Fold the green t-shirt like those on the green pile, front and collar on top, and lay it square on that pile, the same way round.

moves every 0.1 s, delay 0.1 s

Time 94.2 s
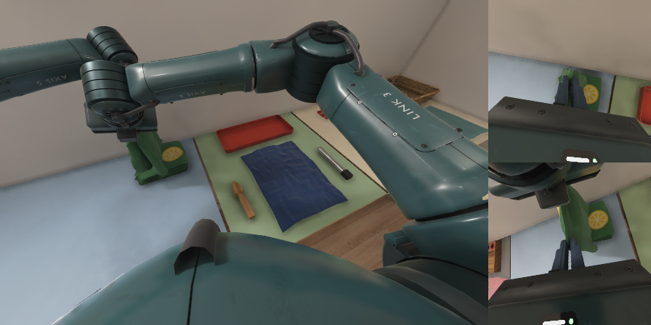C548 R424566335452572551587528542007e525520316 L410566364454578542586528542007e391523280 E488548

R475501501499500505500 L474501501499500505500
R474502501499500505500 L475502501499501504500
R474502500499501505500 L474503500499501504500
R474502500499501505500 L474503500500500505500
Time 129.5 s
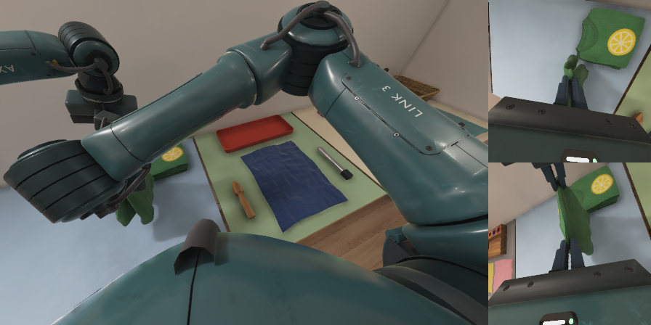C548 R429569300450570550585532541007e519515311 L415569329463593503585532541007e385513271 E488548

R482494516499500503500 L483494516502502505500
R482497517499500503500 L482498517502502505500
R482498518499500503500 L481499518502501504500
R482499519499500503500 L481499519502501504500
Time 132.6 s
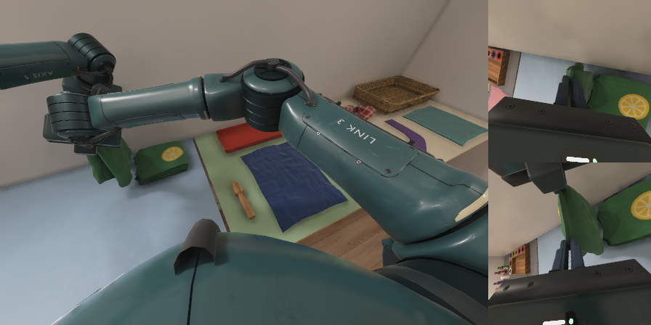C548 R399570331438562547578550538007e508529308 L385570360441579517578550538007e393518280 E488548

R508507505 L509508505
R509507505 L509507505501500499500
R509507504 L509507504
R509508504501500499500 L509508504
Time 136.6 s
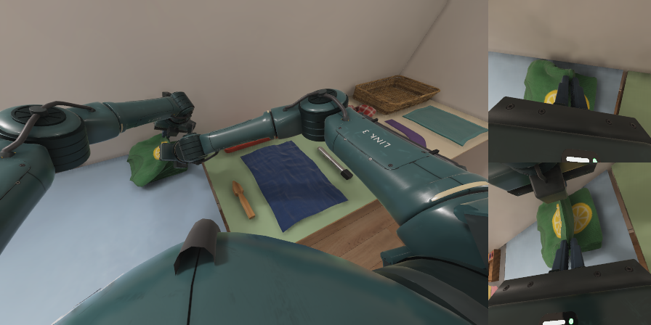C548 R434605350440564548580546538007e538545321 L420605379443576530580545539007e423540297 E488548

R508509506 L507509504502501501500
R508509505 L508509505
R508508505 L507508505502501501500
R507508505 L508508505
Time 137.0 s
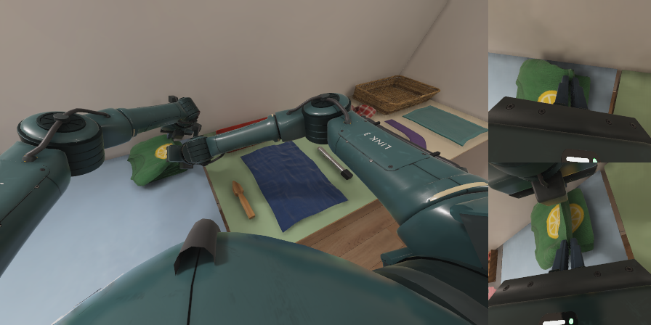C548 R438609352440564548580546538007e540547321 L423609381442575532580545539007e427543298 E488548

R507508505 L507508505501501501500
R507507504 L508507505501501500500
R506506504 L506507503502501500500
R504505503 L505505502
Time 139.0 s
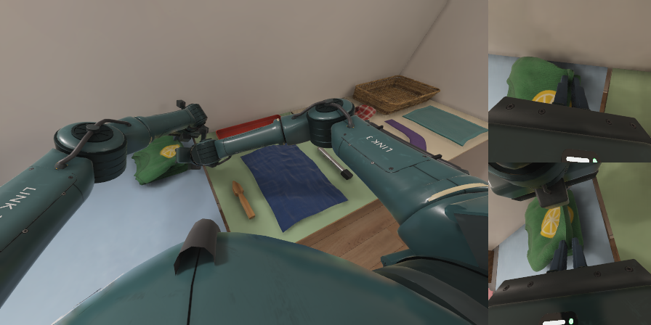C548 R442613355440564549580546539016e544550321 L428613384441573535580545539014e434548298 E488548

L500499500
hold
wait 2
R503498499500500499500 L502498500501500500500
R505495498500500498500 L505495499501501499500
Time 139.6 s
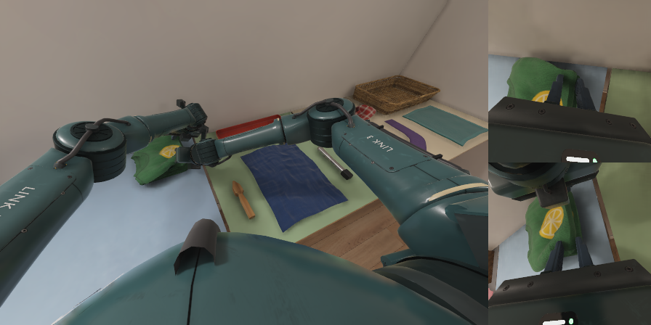C548 R442613355440564549580546539025e544550321 L428613384442573535580545539025e434548298 E488548

R508492498501500497500 L507492498502501499500
R509489497501500497500 L508489497503501498500
R510487494501499496500 L509487495503501496500
R509485493501499494500 L509484493503500495500
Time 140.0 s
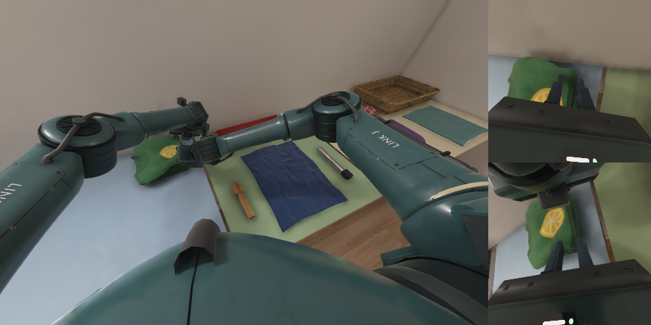C548 R445610354442565549582542539025e546546322 L430610383443573538581543539025e430544298 E488548

R507484491501499492500 L508483491503500493500
R506484490500499491500 L506483491502499492500
R504483490500499490500 L504483491502499492500
R503483490501499491500e492474498 L503483491502499492500
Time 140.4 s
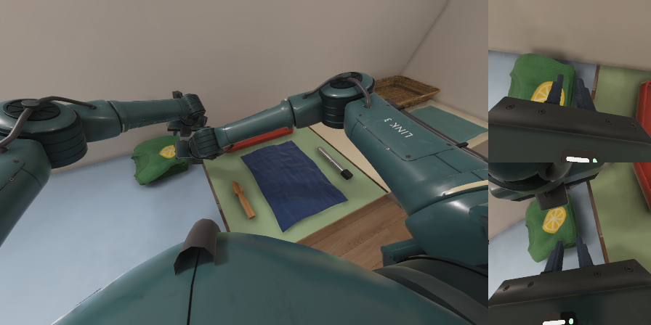C548 R448603351449570549585533541025e546537322 L434603380451576541585533541025e422537297 E488548

R502483491501499493500e492475497 L501484490501500493500
R501483490500499494500e494480497 L501483491500500494500
R500483490499499494500 L500484491500500495500
R499483491500500495500 L499483491500499495500e486484492
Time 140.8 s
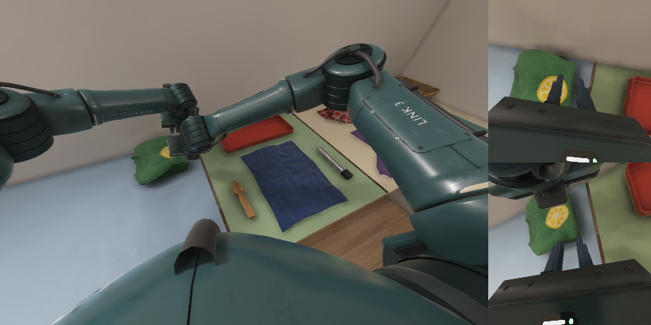C548 R449595346456575549588523542025e543527321 L435595376458580543588523542025e414531294 E488548

R498483490500500495500 L498483489500499495500e486485492
R497483489500499495500 L498483490500499495500
R496483489500499494500 L497483490500500494500
R496484490500500494500 L496484490499500495500
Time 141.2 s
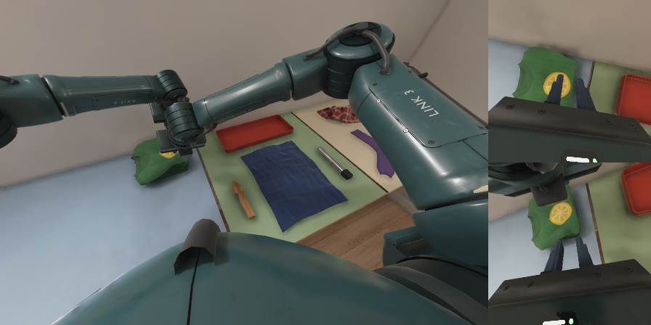C548 R448588342462579549589517543025e540520320 L434588371464583543589516543025e407526291 E488548

R495485490500500496500 L495484490500500495500
R495486492500500497500 L495487491500499496500
R496490494500500497500 L496490494500499497500
R497493496500500497500 L497493496499500498500
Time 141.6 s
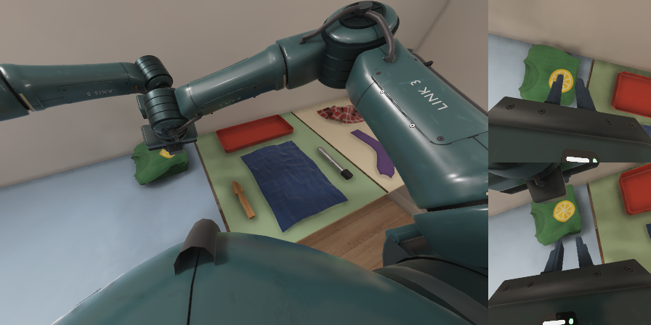C548 R446581338467581548590511543025e536515318 L432581367470586542590510543025e401522287 E488548

hold
hold
R500500500
hold
R501500500
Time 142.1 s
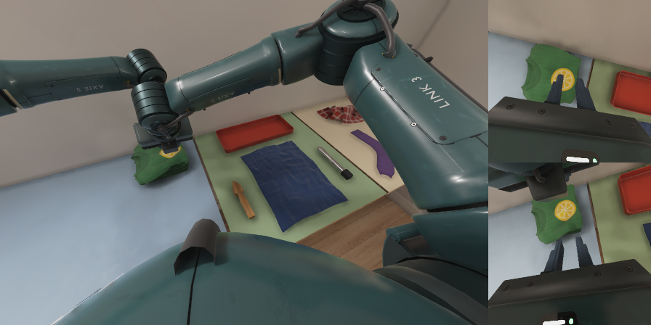C548 R445579337469582548590508543025e534514317 L431579366472586541590509543025e399522286 E488548

R505500500 L498501497500500499500
R511499499499500499500 L495502494499500498500
R518498498499500497500 L492503490498501497500
R524497497499501496500 L491504487497501496500
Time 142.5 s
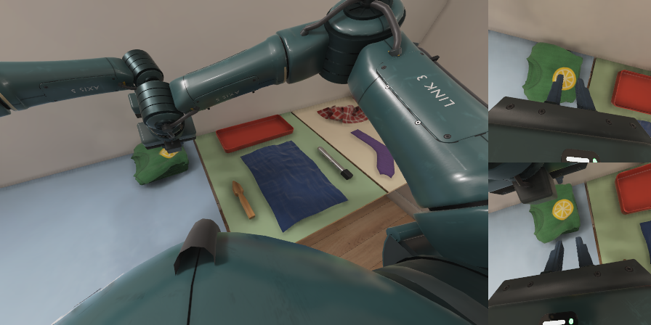C548 R449579337470583548590508543025e536513317 L430580364473587541590508543025e398522285 E488548

R529497497499501496500 L490506483497501494500
R533497497498501495500 L490508481497501494500
R535496497498501495500 L490509480496501494500
R534495498498502495500 L491510480495501494500
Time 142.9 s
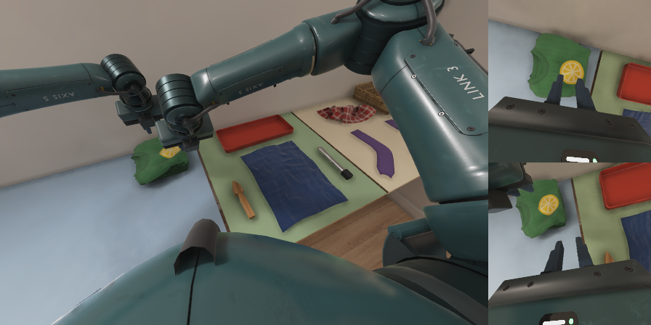C548 R461578335476585546591503542025e545510317 L426583357481591537591502541025e390523279 E488548

R535496498496502496500 L492511478494501495500
R533496497494502498500 L494511476493500496500
R534495497493503498500 L496513473492500496500
R534494497493503498500e530495495 L497514472491500496500
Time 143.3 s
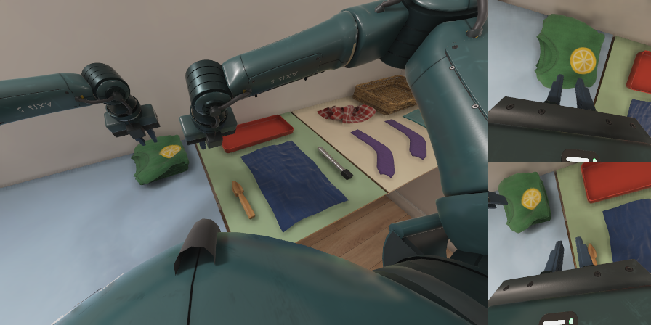C548 R476576334481589541592502539025e557508317 L422587347488595529591499541025e384526273 E488548

R533494497494502498500e530495493 L498515472491500496500
R534494498494502498500 L499516473492500497500
R534495498493503498500 L500517475492500497500
R534494499493503498500 L500518479492500496500
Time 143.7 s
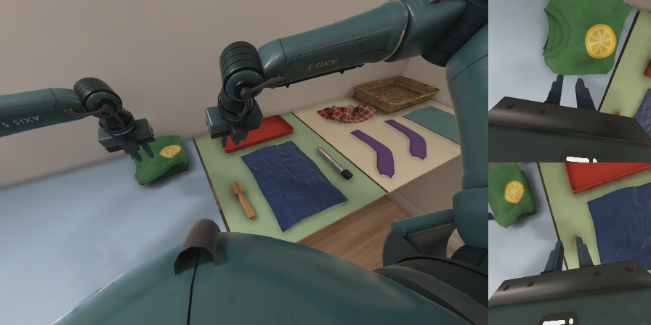C548 R491573332485593533594503535025e571507314 L422594336493598517591500540025e379528268 E488548

R534495499494503498500 L500519484493500497500
R534496500494504498500 L500520487494500498500e498505498
R534496501493504498500 L499522489494500498500e500507501
R535496501492504497500 L499524492495500497500e500510501
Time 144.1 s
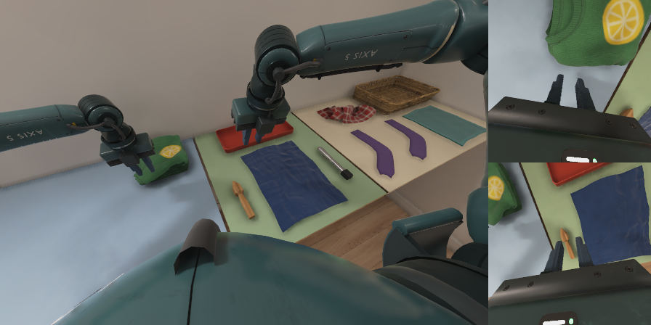C548 R505571332488596525595504530025e584509310 L422602329497600507591500540025e378531267 E488548

R534495501493504497500 L500527494496500498500e501511502
R532496502493505498500 L500528496496500499500e502512503
R527496502494504498500 L500527499e504511506
R522497502495503498500 L500525500499500499500
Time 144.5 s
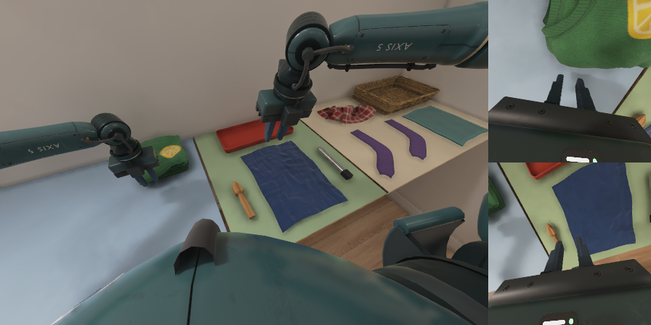C548 R519569332492599515597504524025e595511305 L421614326500600501591500541025e378536268 E488548

R516497502496502498500 L500520500
R511498502497502498500 L500514500
R506499501 L500507500
hold
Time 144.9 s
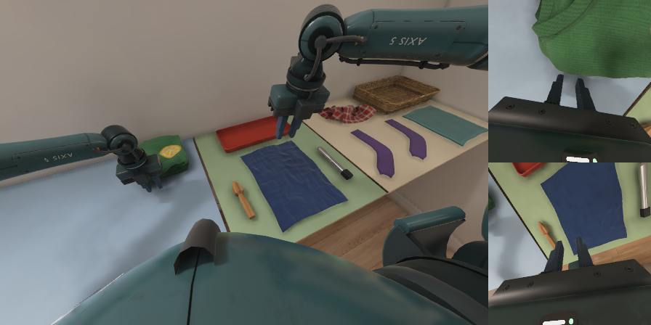C548 R526568333495599509598503521025e599512302 L421621326500600500591500541025e379540269 E488548

L500500500
hold
hold
L499500501
L499500502
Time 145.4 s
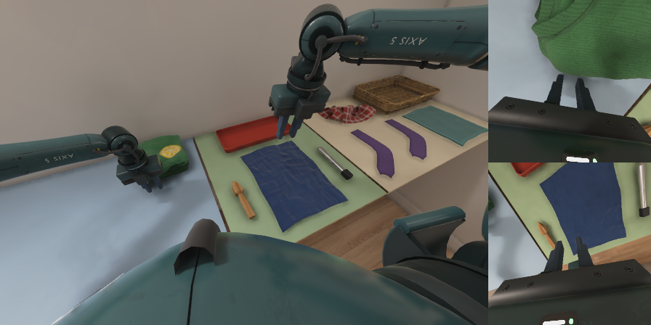C548 R526568333496599510598502520025e599512302 L421621326500600500591500541025e379540269 E488548

L499500503
L498500504
L498500504500500501500
L498500505
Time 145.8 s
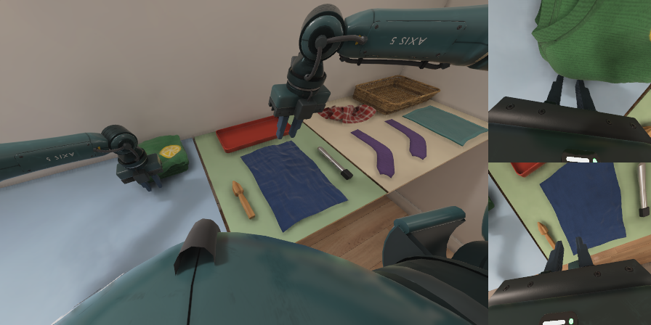C548 R526568333496599510598502520025e599512302 L421622328500600500591500541025e379540270 E488548

L497499505
L497498505
L498498505
L498497505
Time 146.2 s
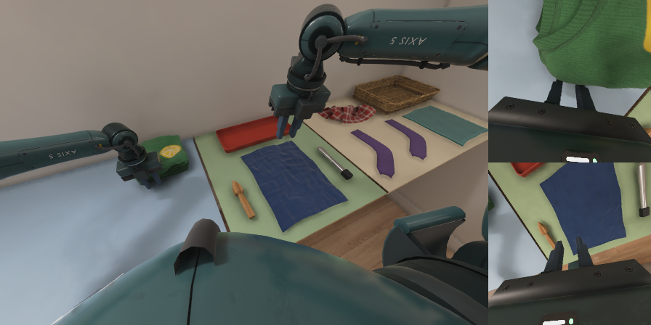C548 R526568333496599510598502520025e599512302 L420621330500600500591500541025e380540271 E488548

L498496504
L498495503
L499496503
L499496504
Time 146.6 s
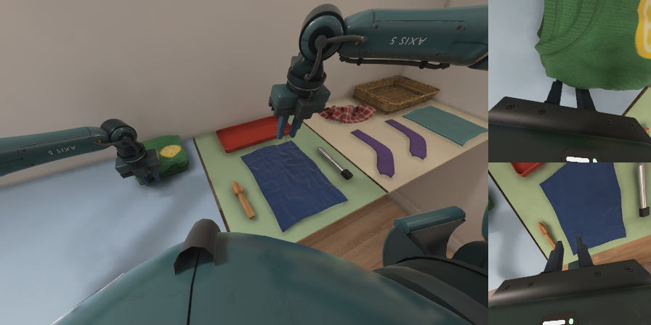C548 R526568333496599510598502520025e599512302 L419619331500600500591500541025e381540271 E488548

L498496504
L498496504
L498496504
L498496505
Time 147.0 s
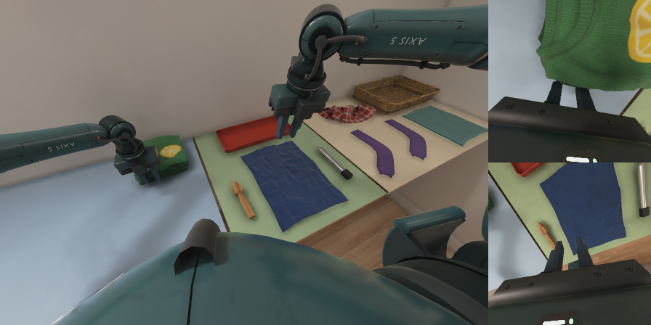C548 R526568333496599510598502520025e599512302 L418618333500600500591500541025e381539272 E488548

L498497505
L498498505
L498499505
L497499505
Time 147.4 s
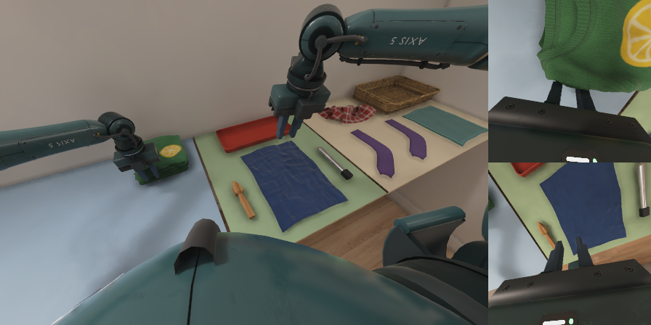C548 R526568333496599510598502520025e599512302 L417617335500600500591500541025e382539272 E488548

L498500505
L498500504
L499500503
hold
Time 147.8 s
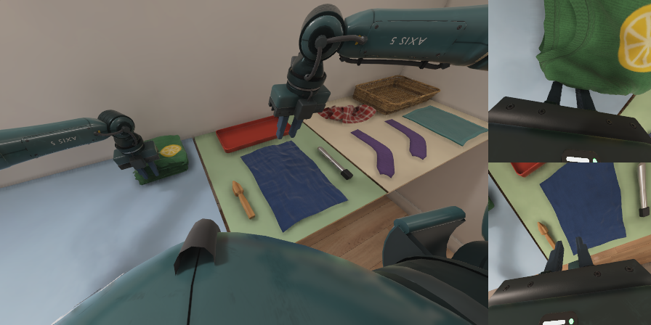C548 R526568333496599510598502520025e599512302 L416617337500600500591500541025e383539273 E488548

hold
hold
L501500497
L503501493
L505501489
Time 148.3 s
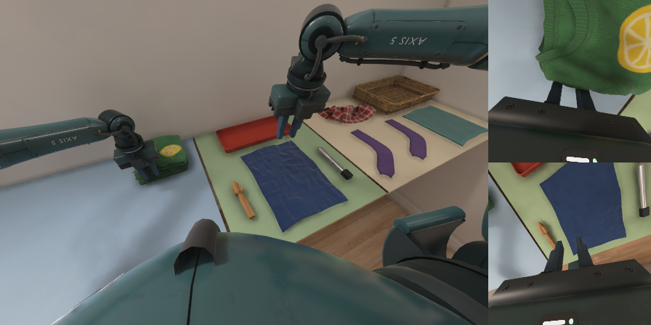C548 R526568333496599510598502520025e599512302 L417617337500600500591500541025e383539273 E488548

L506500486
L506496483
L506492481499500499500
L502488483500500500500
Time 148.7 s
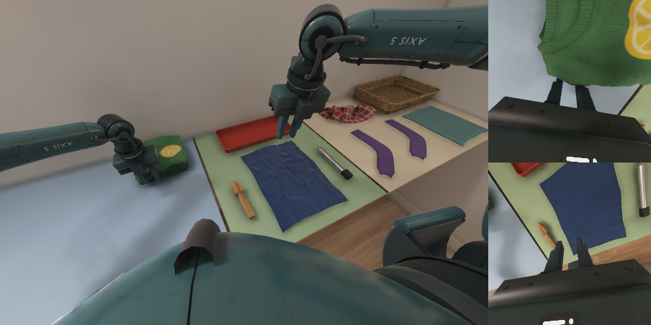C548 R526568333496599510598502520025e599512302 L419616331500600500591500541025e380538270 E488548

L499485486
L495483490501500501500
L492482493503500501500
L491481494503500501500
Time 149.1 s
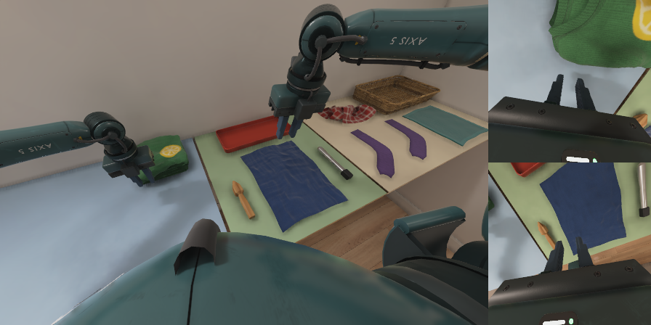C548 R526568333496599510598502520025e599512302 L419610325499600501591500541025e376535265 E488548

L491481493503500501500e493489487
L491480494503500502500
L490480494504500502500
L490480495504500501500
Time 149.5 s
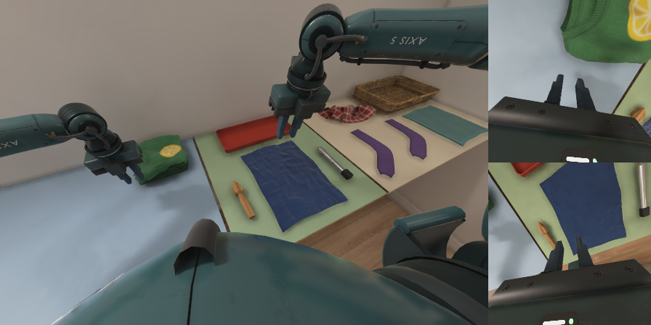C548 R526568333496599509598502520025e599512302 L415601322497600507591500541025e373531259 E488548

L489481495503500501500
L489481495503500502500
L489482496504500502500
L487483497504500502500
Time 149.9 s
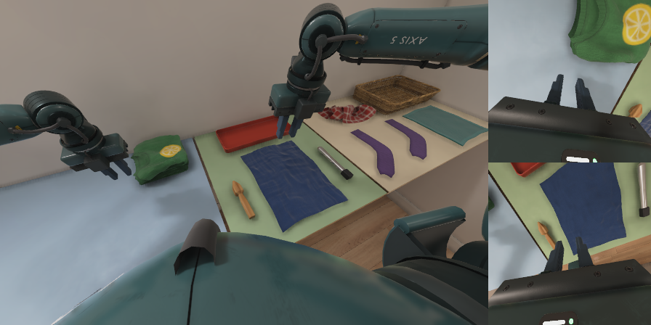C548 R526568333496599510598502520025e599512302 L410593320495599512591500540025e370529252 E488548

L485483498504500502500
L485483500504500502500
L484483500504500502500
L485485500503500502500
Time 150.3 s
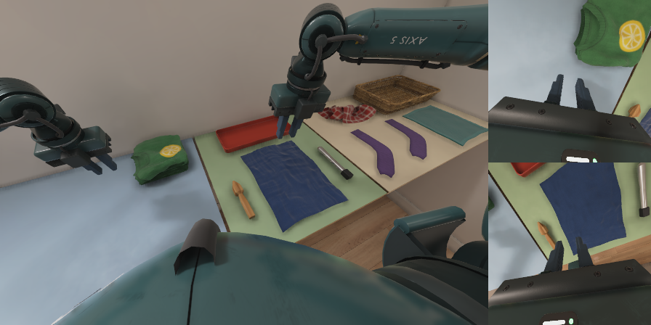C548 R526568333496599510598502520025e599512302 L404586320492598518591500540025e367528246 E488548

L487488501503500501500
L489491502502500501500
L492494501502500501500
hold
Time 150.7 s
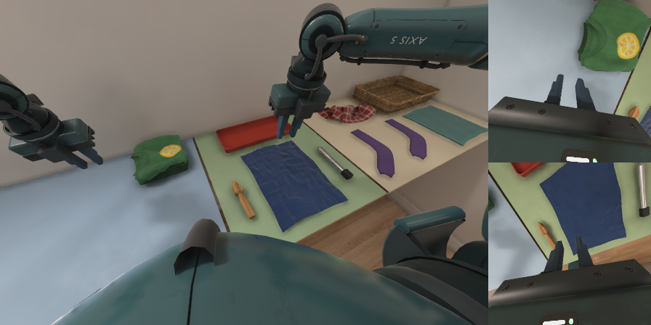C548 R526568333496599510598502520025e599512302 L399580320490597523591500540025e366527242 E488548

L499499500
hold
hold
L501499505
L501499511501500501500
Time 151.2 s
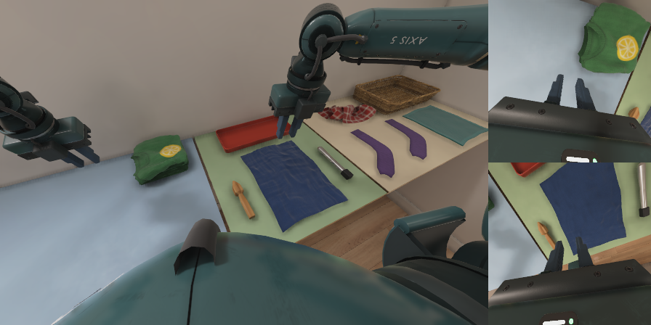C548 R526568333496599510598502520025e599512302 L397579320490597524591500540025e366527241 E488548

L502498517502500501500
L503498522502500501500e506494517
L504498527503500501500e508494521
L506498530504500502500e510493523
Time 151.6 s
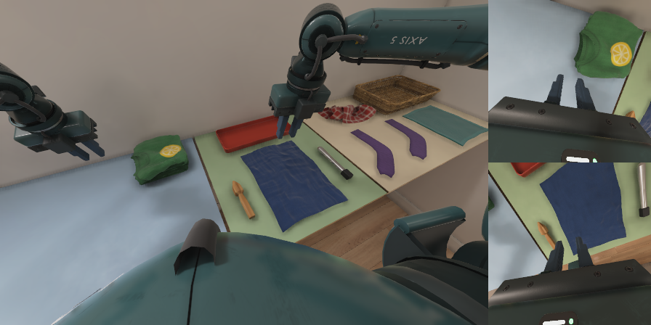C548 R526568333496599510598502520025e599512302 L398579327489596526591500540025e368526247 E488548

L508499531504500502500e511496524
L509499530504500502500
L511500529504500502500
L512500529504500502500
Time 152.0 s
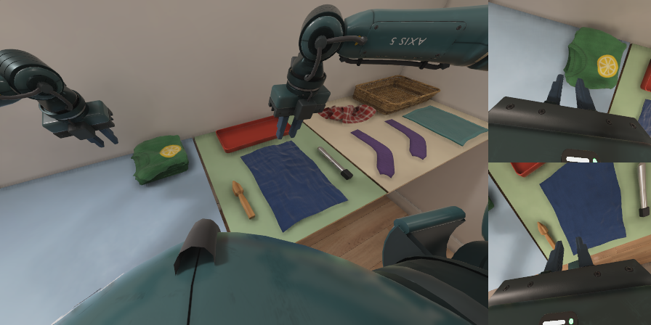C548 R526568333496599510598502520025e599512302 L402578340486594531591500540025e372524257 E488548

L513501526504500501500
L512503522503500501500
L509503516503500501500
L507501511502500501500
